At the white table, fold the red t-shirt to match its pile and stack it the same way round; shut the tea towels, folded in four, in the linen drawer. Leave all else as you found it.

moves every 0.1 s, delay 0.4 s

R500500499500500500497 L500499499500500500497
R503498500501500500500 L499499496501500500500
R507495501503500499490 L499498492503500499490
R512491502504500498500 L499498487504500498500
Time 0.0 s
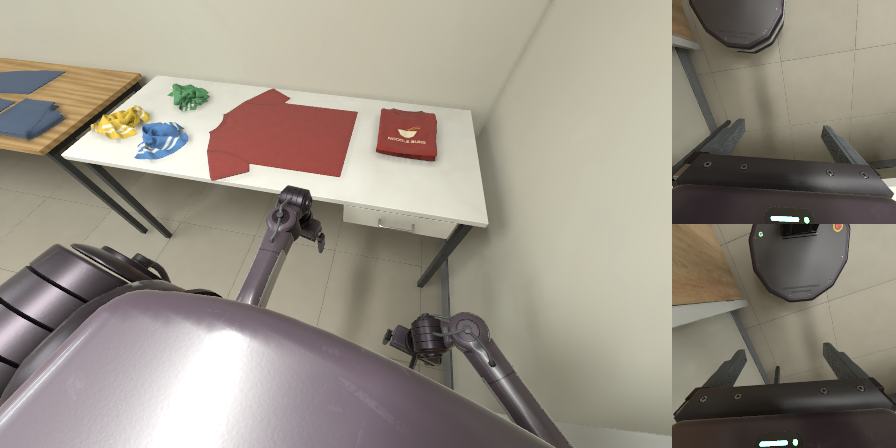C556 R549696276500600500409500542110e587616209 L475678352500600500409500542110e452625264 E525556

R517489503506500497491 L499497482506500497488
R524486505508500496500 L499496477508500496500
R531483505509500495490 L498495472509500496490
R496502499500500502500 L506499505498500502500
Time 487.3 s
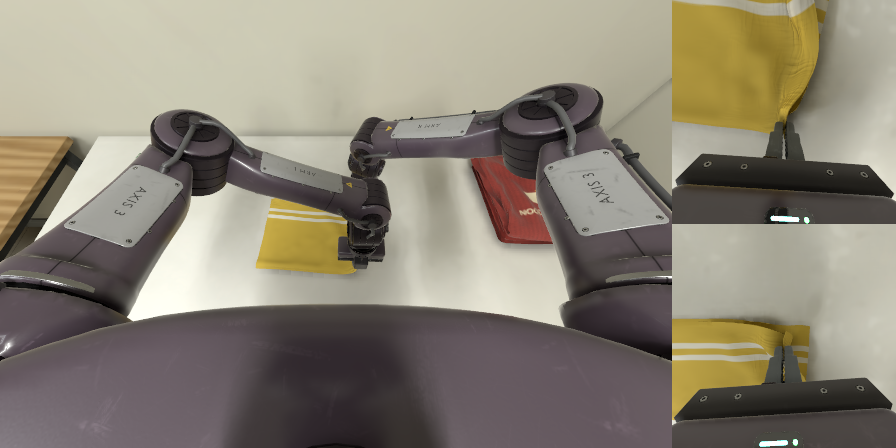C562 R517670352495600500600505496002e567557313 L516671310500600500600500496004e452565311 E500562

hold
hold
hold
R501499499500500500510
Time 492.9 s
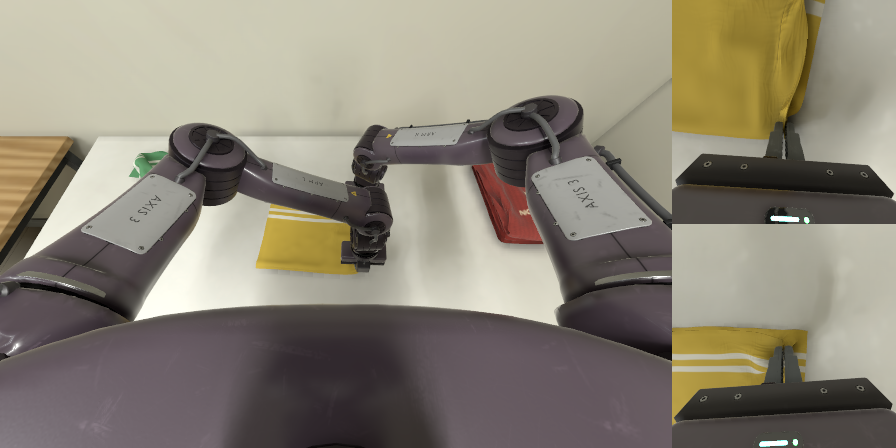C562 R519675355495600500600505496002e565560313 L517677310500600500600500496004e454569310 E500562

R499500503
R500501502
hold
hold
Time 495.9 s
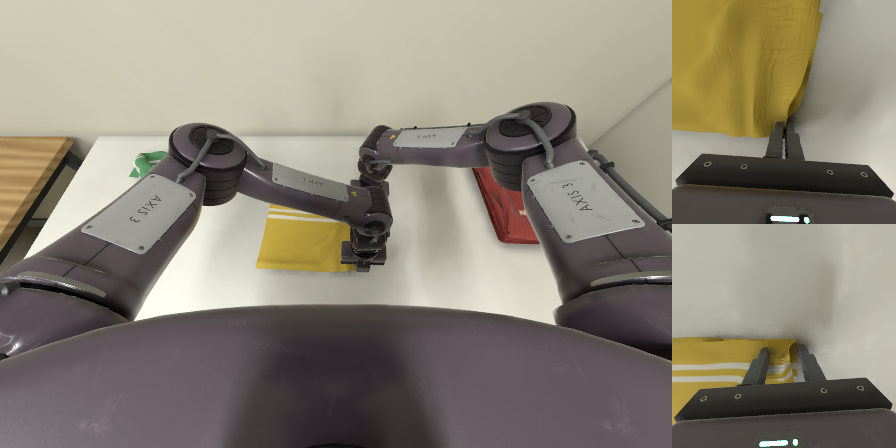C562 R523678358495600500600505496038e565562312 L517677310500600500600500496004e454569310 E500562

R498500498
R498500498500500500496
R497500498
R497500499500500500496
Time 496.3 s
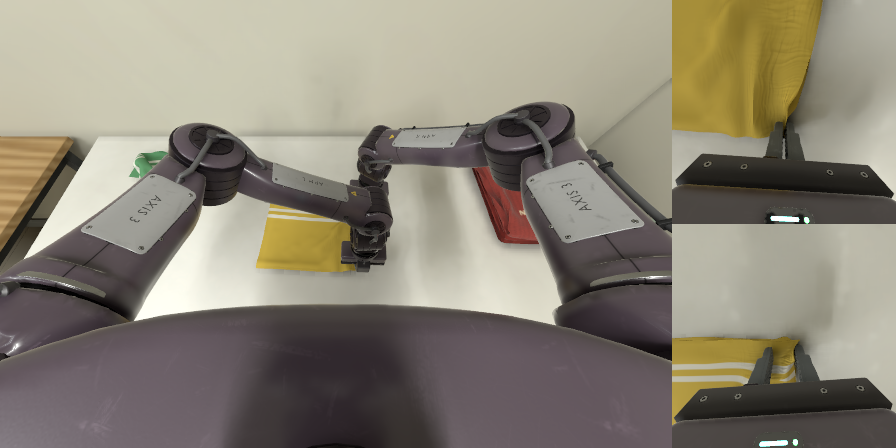C562 R522678358495600500600505496031e564562312 L517677310500600500600500496004e454569310 E500562

R497500499
R498500498500500500496
R497500498
R498500499500500499496
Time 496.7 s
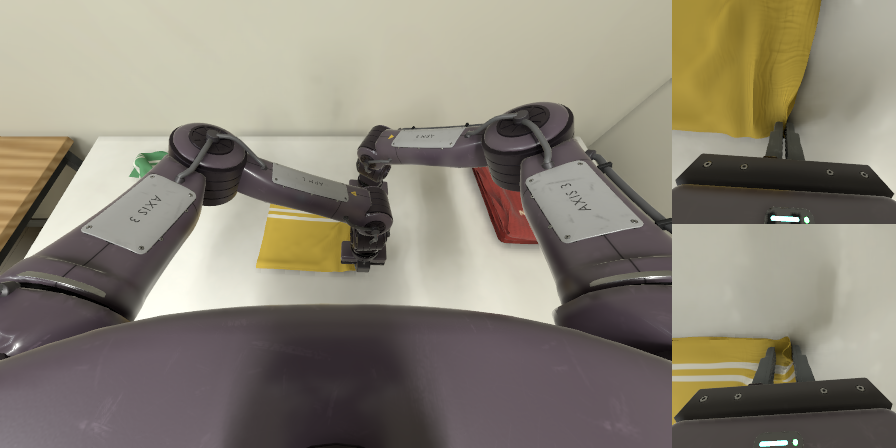C562 R521678358495600500600505496023e564562312 L517677310500600500600500496004e454569310 E500562

R497500499
R497501498500500500497
hold
R498500499500500500497
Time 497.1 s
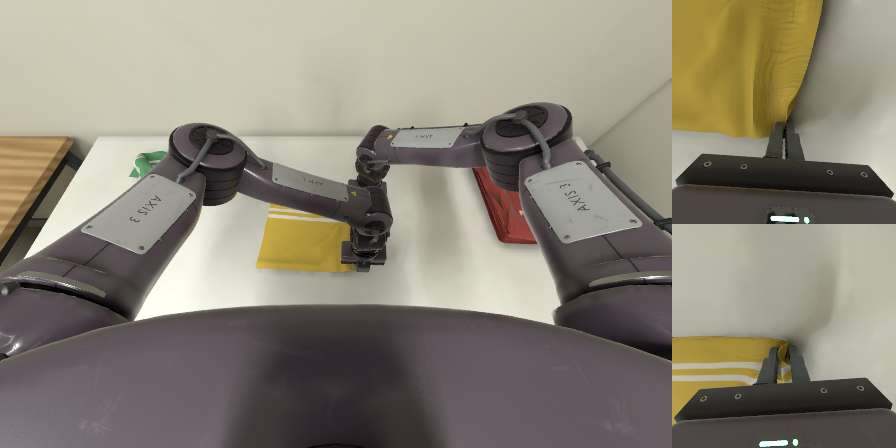C562 R521677358495600500600505496015e564562312 L517677310500600500600500496004e454569310 E500562

R498501499
R498501498
R497501498
hold
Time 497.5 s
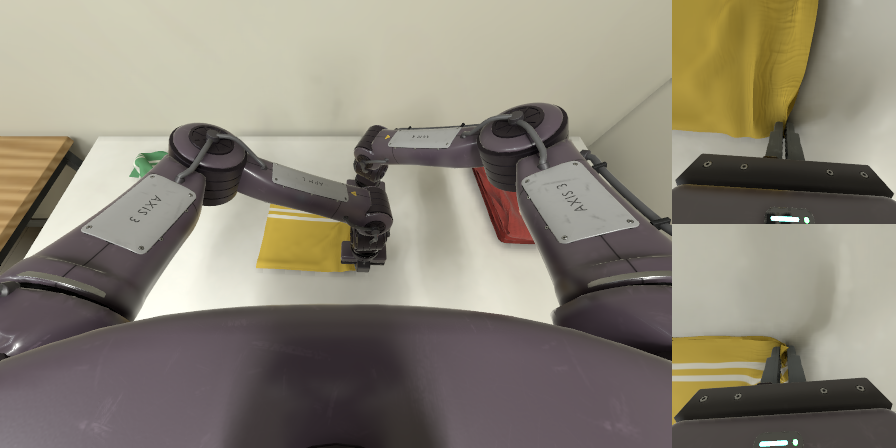C562 R520677358495600500600505496009e563563312 L517677310500600500600500496004e455569310 E500562

R497501498
hold
hold
hold
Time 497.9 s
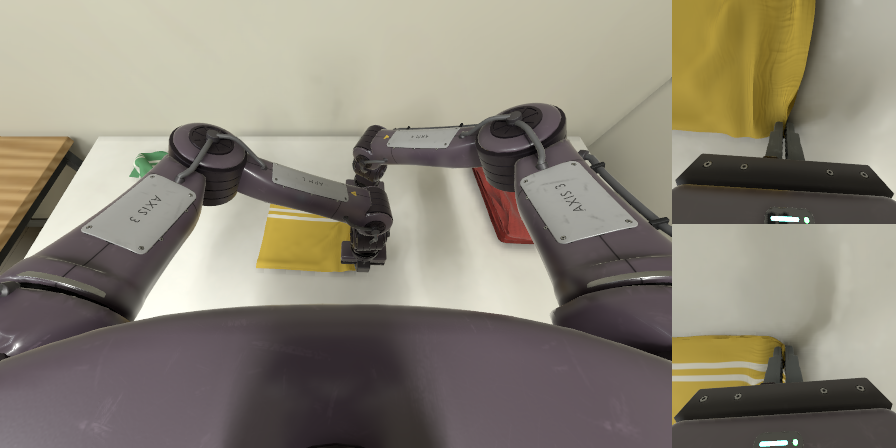C562 R519677359495600501600505496003e562563313 L517677310500600500600500496004e454569310 E500562

hold
R498498498 L499497499
R497495498500500499500 L498494499
R497490499500500498500 L497491499
R497486499500500498500 L496489499
R495484499500500498500 L495486499e495490503
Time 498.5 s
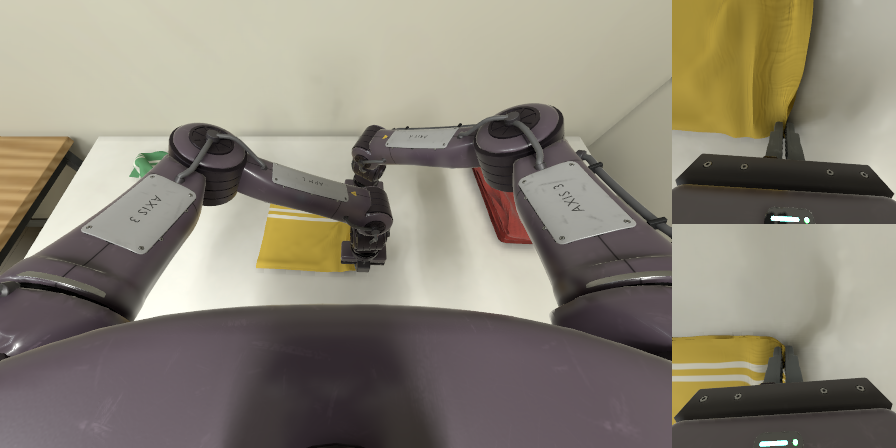C562 R519677359495600501600505496003e562563313 L517677310500600500600500496004e454569310 E500562

R494482499500500497500 L493484499e494487504
R492481498 L493484499
R493481498 L492484499
R494483499 L493486499
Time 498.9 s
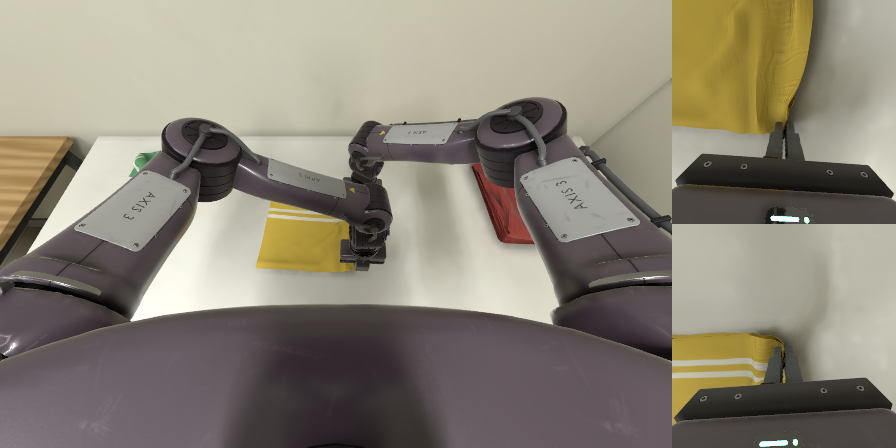C562 R518674358497600500600503496003e561561313 L516673310500600500600500496004e453567311 E500562

R494486499 L495489499
R495490498 L496491499
R497493499 L497493499
R498496499 L498497499
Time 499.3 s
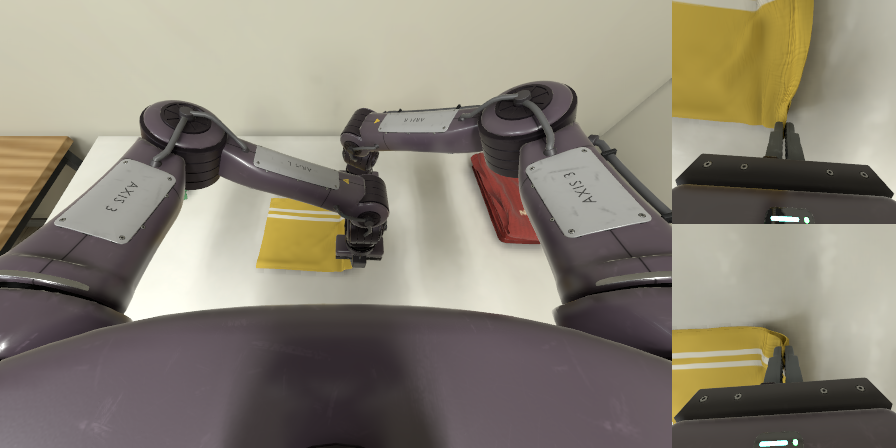C562 R515666358500600500600500496003e560556313 L514666310500600500600500496004e449561313 E500562

hold
hold
hold
R498495499 L498495499
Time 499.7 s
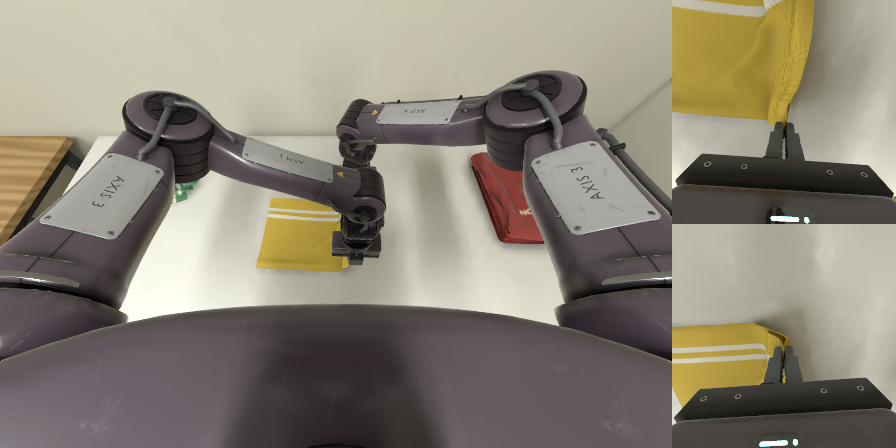C562 R513661358500600500600500496003e560553314 L512662310500600500600500496004e447559313 E500562

R496489499e494492501 L495489499
R493483499 L492483500
R491479499 L490479500
R490474500 L487474500
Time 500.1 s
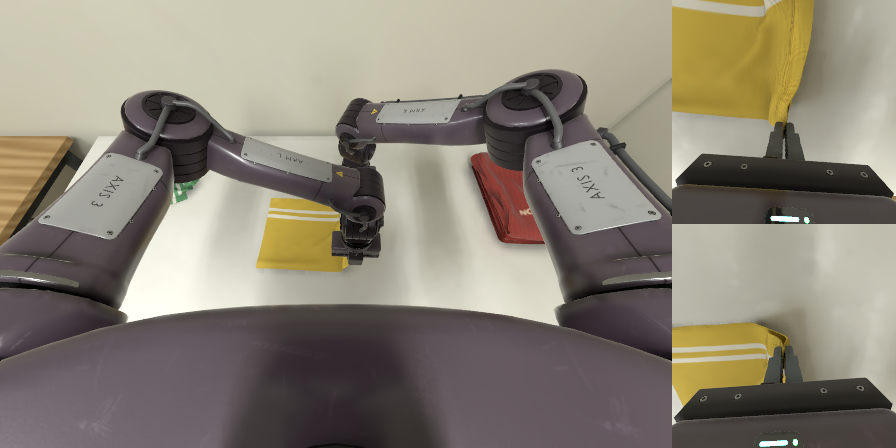C562 R512661358500600500600500496003e560553314 L511662310500600500600500496004e447559313 E500562

R490469501 L486469501
R491467501500502500500 L486467502500501500500
R492466502500503500500 L487467502500503500500e489466498
R495466503500504500500 L488467503500505501500e492459497
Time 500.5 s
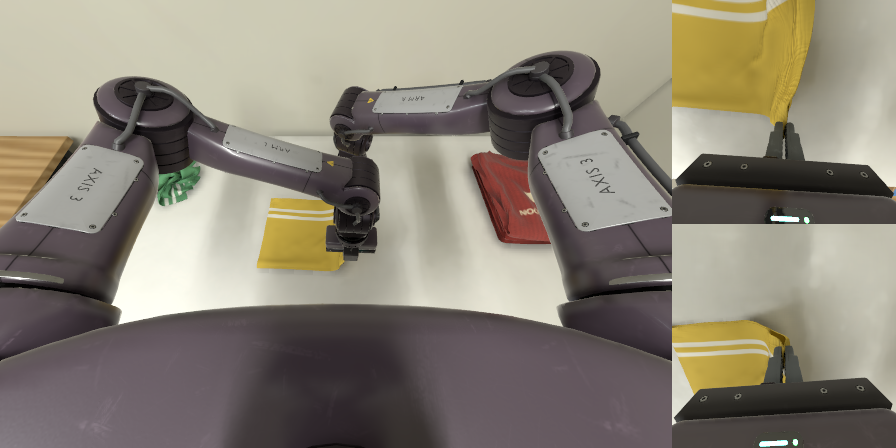C562 R509653358500600500600500496003e559549314 L508654310500600500600500496004e443555314 E500562

R497465503500505500500 L488466505500505501500e492461494
R499466503500506500500 L489467505500505500500e487469493
R499466504500506500500 L489467506500505500500e487474492
R502466506500508500500 L489467507499507500500e489471490
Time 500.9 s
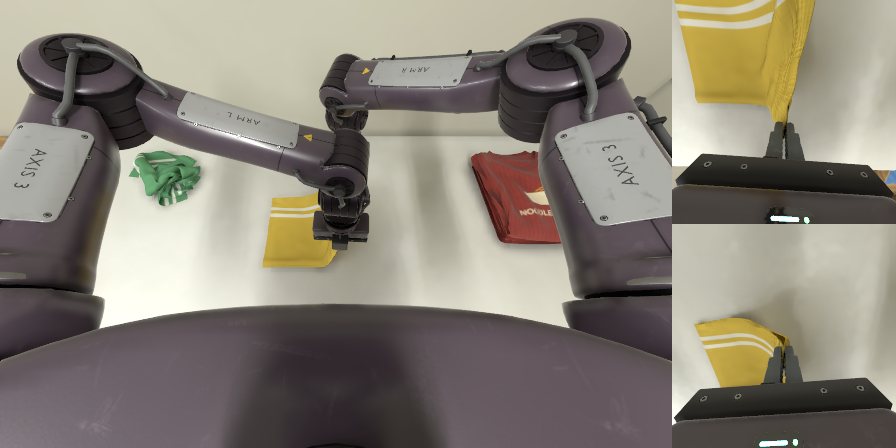C562 R506639360500600500600500493003e558541314 L502640311500600501600500493004e436544313 E500562

R505467505500510500500e494479495 L489468509499509500500e490470488
R508467506500511500500e493475494 L490468511500511500500
R510467506500512500500e494479494 L490468512500512500500
R511468507500513500500e496483494 L491469514500512500500
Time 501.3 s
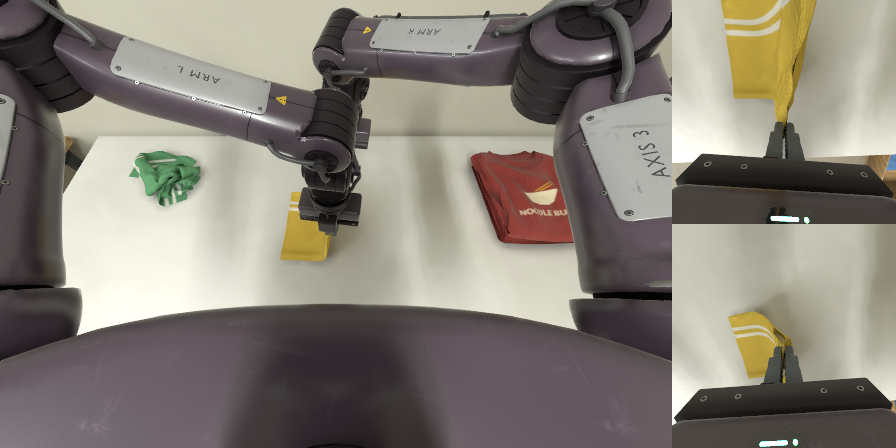C562 R505624362499600501599501484003e557534313 L497625314500600501599500485004e430529310 E500562

R513470508500513500500e495484494 L491471516500513501500
R513475507499513500500e495487495 L492475516500513501500e499481490
R512480505500513500500e495491496 L493478516500513500500e501479489
R511483504500513500500e496492497 L494481516500513500500e503483490
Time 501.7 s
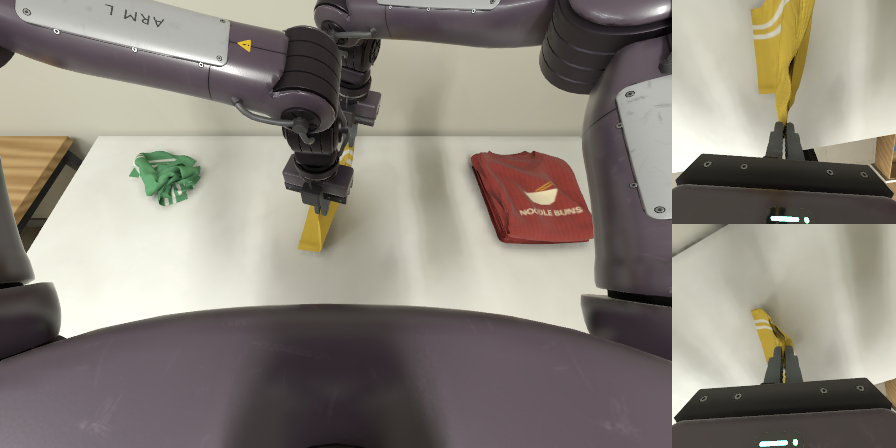C562 R508609366499600501594501467003e557524310 L492611320500600500595500468004e425517305 E500562

R512485504500512500500 L494483516500513500500
R512486504500512500500 L494485518501513500500
R513488504500513500500e496497499 L495486520501513500500
R512489504500513500500e495495497 L495488519500513501500
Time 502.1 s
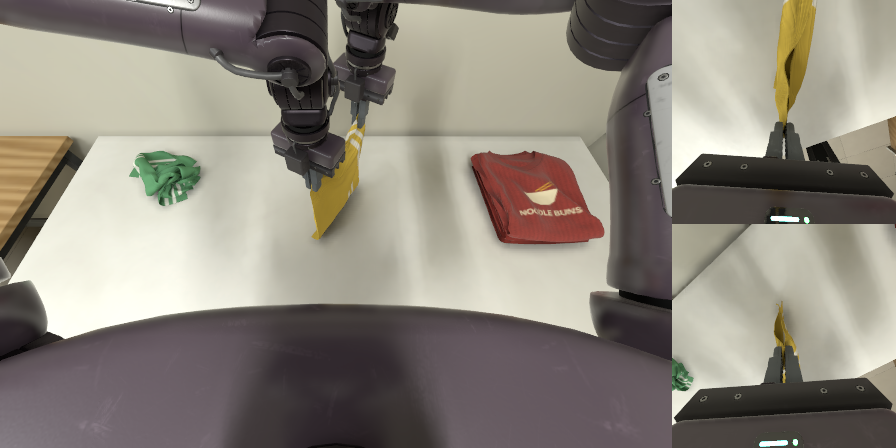C562 R513599369499600500586501448003e557517307 L489601327500600500587500450004e423509300 E500562

R512489503500513500500e496497499 L496490517500513501500
R511492502500511500500 L497492515500512500500
R509495501500509500500 L498495513500510500500
R507498500500507500500 L499497509500507500500
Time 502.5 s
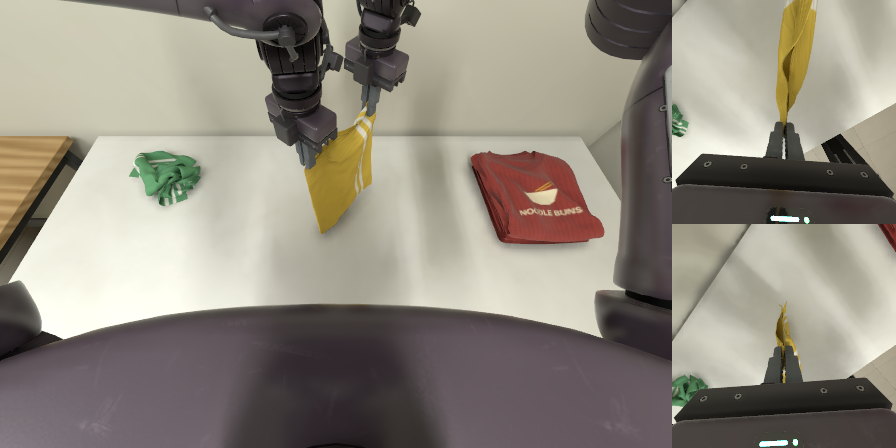C562 R519594372499600500574501433003e557514306 L486594336500600500575500434004e424505297 E500562

R505498500500505500500 L499498506501505500500
L499499502
hold
L500499499
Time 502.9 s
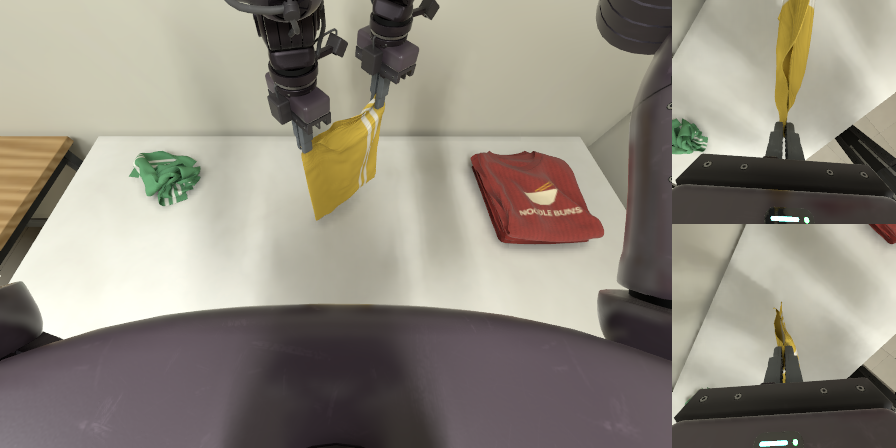C562 R523591373499600500562501422003e558513305 L485592343499600500563500422004e427503297 E500562

hold
hold
hold
R501500497
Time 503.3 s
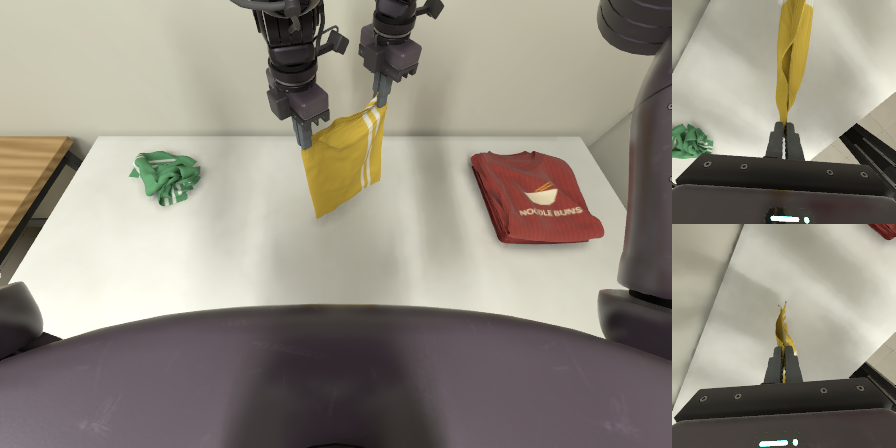C562 R524591374499600500560501420003e558513305 L485591344500600501560501420004e428502297 E500562

hold
hold
R501499498 L500499498
hold
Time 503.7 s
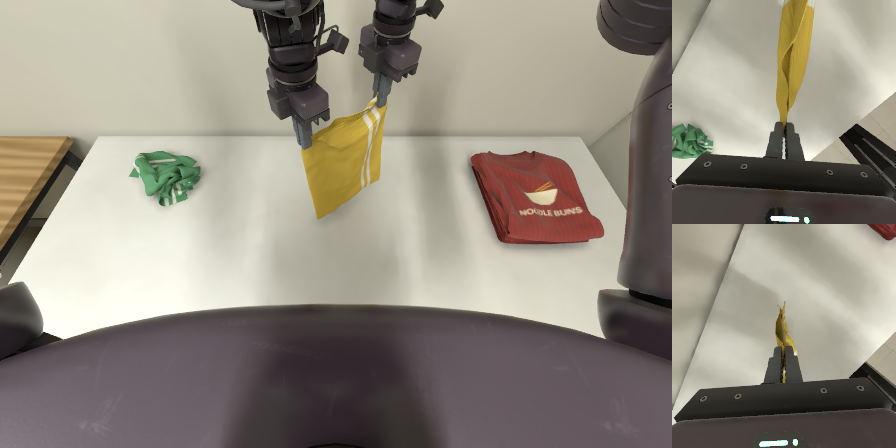C562 R524591374499600500560501420003e558513305 L485591344500600501560501420004e428502297 E500562

hold
hold
hold
hold
